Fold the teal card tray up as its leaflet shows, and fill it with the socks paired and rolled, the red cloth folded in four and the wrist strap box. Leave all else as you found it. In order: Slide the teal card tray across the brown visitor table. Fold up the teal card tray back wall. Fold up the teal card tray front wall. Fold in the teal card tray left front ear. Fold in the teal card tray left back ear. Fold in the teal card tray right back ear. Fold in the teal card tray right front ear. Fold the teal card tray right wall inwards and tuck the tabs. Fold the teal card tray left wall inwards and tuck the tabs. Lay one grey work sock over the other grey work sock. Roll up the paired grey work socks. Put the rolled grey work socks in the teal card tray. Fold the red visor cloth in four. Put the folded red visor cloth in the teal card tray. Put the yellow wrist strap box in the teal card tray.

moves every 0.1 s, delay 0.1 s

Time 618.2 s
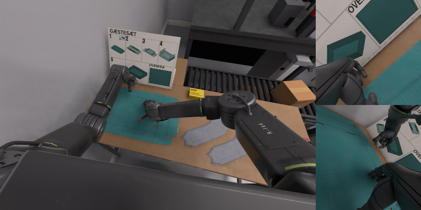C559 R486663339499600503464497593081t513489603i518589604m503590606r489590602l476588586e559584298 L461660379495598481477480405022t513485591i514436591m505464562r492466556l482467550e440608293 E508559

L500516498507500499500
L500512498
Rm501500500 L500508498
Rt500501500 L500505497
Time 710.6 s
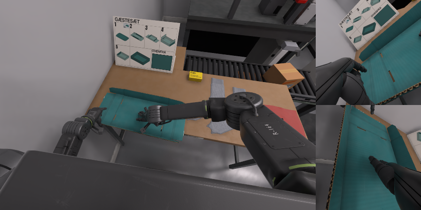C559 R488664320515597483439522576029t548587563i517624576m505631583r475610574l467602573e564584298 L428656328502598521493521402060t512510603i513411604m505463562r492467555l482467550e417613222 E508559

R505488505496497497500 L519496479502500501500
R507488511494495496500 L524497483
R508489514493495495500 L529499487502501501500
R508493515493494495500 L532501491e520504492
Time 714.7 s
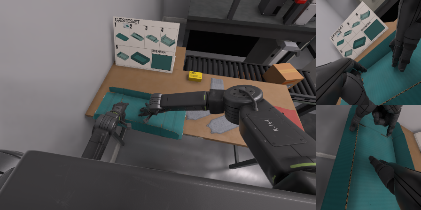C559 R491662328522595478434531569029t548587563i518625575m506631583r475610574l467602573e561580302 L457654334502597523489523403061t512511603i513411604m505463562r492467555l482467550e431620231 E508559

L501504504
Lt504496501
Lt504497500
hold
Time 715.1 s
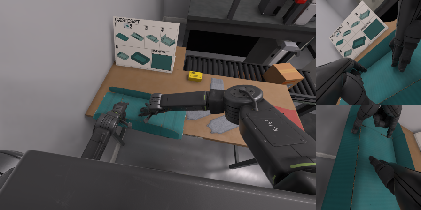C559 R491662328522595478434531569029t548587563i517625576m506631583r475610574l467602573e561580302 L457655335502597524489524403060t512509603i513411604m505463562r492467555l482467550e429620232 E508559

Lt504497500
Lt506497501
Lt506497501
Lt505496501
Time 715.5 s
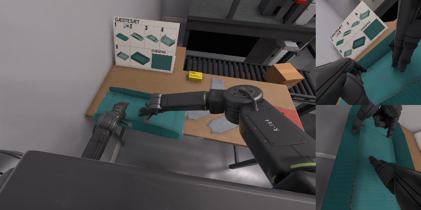C559 R491662328522595478434531569029t548587563i517625576m506631583r475610574l467602573e561580302 L457655335502597524489524403061t512511602i513411604m505463562r492467555l482467550e429620232 E508559

hold
Lt505496501
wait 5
L501503502
L501505503
L501507504
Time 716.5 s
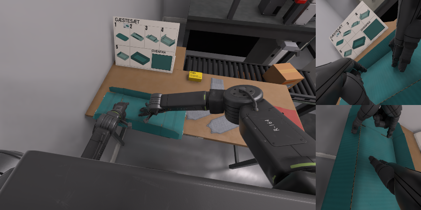C559 R491662328522595478434531569029t548587563i517625576m506631583r475610574l467602573e561580302 L457655336502597524489524403061t513510603i513411604m505463562r492467555l482467550e429620232 E508559

L501507504
L501507503
L501506503
hold
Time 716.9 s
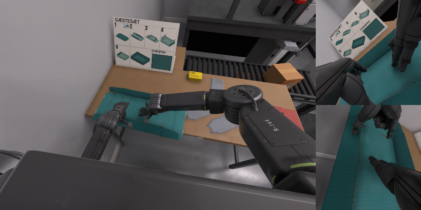C559 R491662328522595478434531569029t548587563i517625576m506631582r475610574l467602573e561580302 L457656336502597523489523403061t513511602i513411604m505463562r492467555l482467550e429620233 E508559

hold
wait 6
L500504501
L499498497
L498492491
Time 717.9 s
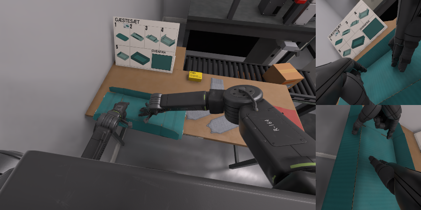C559 R491662328522595477434531569029t548587563i517625576m506631582r475610574l467602573e561580302 L458656336502597523489523403061t512511602i513411604m505463562r492467555l482467550e429621234 E508559

L497489486
L496488482t505497500
L495491479
L495495478
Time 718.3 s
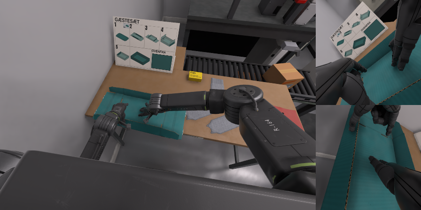C559 R491662328522595478434531569029t548587563i517625576m506631582r475610574l467602573e561580301 L457653333502597523489524403059t514509603i513411604m505463562r492467555l482467550e428619230 E508559

L494500478t502499500
L494504478t500499500
L494507479t499499500
L492509481t497501501
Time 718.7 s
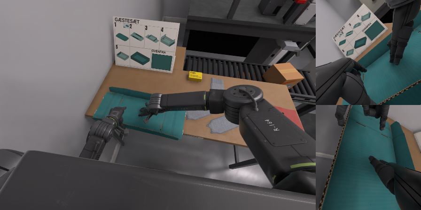C559 R491662328522595478434531568029t548587563i517625576m506631582r475610574l467602573e561580301 L455652326502597524490524404058t517508603i513411604m505463562r492467555l482467550e427617223 E508559

L481508487499499500500t496503501
L468505493499498500500
L456502498498497500500
L451501501
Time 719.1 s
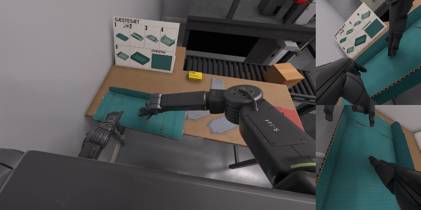C559 R491662328522595478434531568029t548587563i517625576m507631582r475610574l467602573e561580301 L450654321502597524490524403060t513510603i513411604m505463562r492467555l482467550e424614218 E508559

L451502506499497500500
L454504510499498500500
L457505515499498500500
L458506517
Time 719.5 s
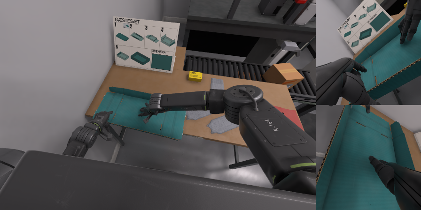C559 R491662328522595478434531569029t548587563i517625576m506631582r475610574l467602573e561580301 L436655322502597522493523403060t513510603i513411604m505463562r492467555l482467550e414610219 E508559

L459506518499499500500
L461506518499499500500
L472504513
L483502508
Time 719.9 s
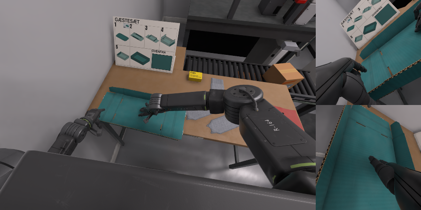C559 R491662328522595478434531569029t548587563i517625576m506631582r475610574l467602573e561580301 L424657327502598521494521402060t513510603i513411604m505463562r492467555l482467550e405606224 E508559

hold
hold
hold
hold
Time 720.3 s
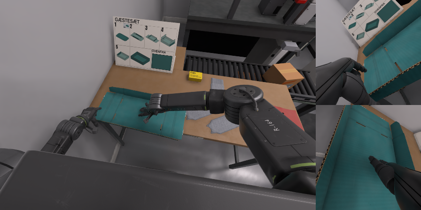C559 R491662328522595478434531569029t548587563i517625576m506631583r475610574l467602573e561580301 L420658329502598521494521402060t513510603i513411604m505463562r492467555l482467550e402605226 E508559

hold
hold
L501500500
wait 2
L502497509
L502494519
L503492525
L504492527
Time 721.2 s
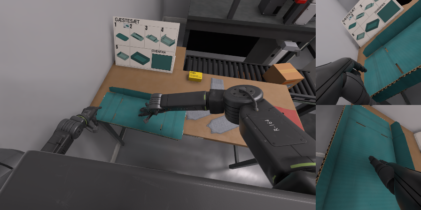C559 R491662328522595478434531569029t548587563i517625576m506631583r475610574l467602573e561580301 L420657331502598521494521402060t513510603i513411604m505463562r492467555l482467550e402605228 E508559

L508493526
L511492525
L515493524
L518493521
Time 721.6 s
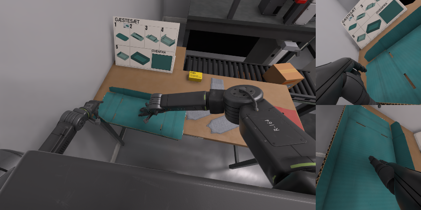C559 R491662328522595478434531569029t548587563i517625576m506631583r475610574l467602573e561580301 L422655339502598521494521402061t513511603i513411604m505463562r492467555l482467550e402608235 E508559

L521494518
L524494514
L526495510
L528496507
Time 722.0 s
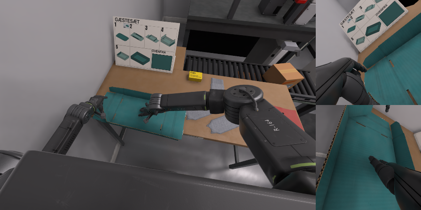C559 R491662327522595478434531569029t548587563i517625576m506631583r475610574l467602573e561580301 L427653345502598521494521402061t512511603i513411604m505463562r492467555l482467550e406611241 E508559

L528497503
L527499499
L526500495
L523500492
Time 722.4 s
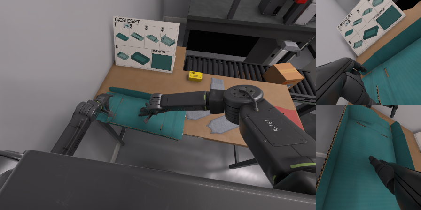C559 R491662327522595478434531569029t548587563i517625576m506631583r475610574l467602573e561580301 L436652346502598521494521402061t512511603i513411604m505463562r492467555l482467550e411614243 E508559

L521501489
L518502487
L516502487t502500500
L512502488
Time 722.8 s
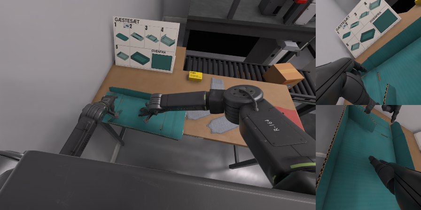C559 R491662327522595478434531569029t548587563i517625576m506631583r475610574l467602573e561580301 L442652343502598521494521402060t512510603i513411604m505463562r492467555l482467550e416617241 E508559

L508502491
hold
hold
Lt501501500
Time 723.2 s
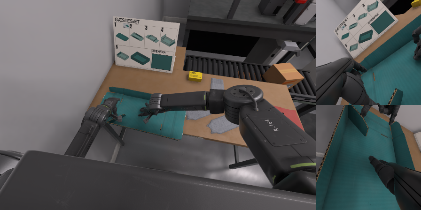C559 R491662328522595478434531569029t548587563i517625576m506631583r475610574l467602573e561580301 L445653340502598521494521402060t513510603i513411604m505463562r492467555l482467550e418617238 E508559

hold
Lt501501500
hold
hold
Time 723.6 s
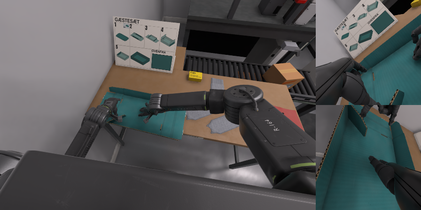C559 R491662327522595478434531569029t548587563i517625576m506631583r475610574l467602573e561580301 L446653340502598521494521402060t513510603i513411604m505463562r492467555l482467550e418617238 E508559

L495499505t500501499
L490498511
L482497516
L476497517
L470498514t500501500
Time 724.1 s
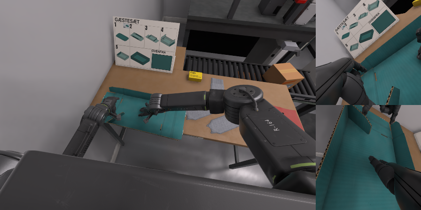C559 R491662328522595478434531569029t548587563i517625576m506631582r475610574l467602573e561580301 L443652343502598521494521402061t513510603i513411604m505463562r492467555l482467550e416617240 E508559

L467499510
L466501503t500500501
L467501499
L472494502
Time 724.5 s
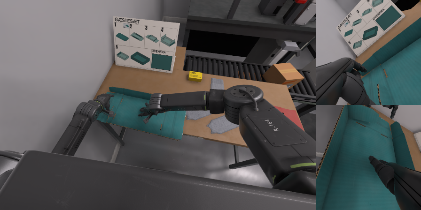C559 R491662327522595478434531569029t548587563i517625576m506631583r475610574l467602573e561580301 L436652346502598521494521402062t513511603i513411604m505463562r492467555l482467550e410614243 E508559

L479486510
L488480521
L495480531
L501484541
